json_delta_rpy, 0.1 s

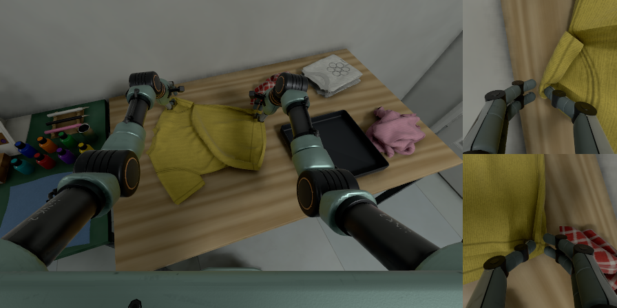R 715 -103 827, 42 28 -86, 91 -13 40, 11, tips 0 -15 146, 12 13 147, -12 14 147. L 788 235 830, 62 -7 -78, -79 -5 -61, 12, tips 0 15 146, 12 -14 147, -12 -14 147. Base. Head 0 57. Camera 125 0 1448, 54 0 -84, 0 -100 0

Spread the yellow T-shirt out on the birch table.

{"right": {"grip": 0.15}, "left": {"grip": 0.16}}
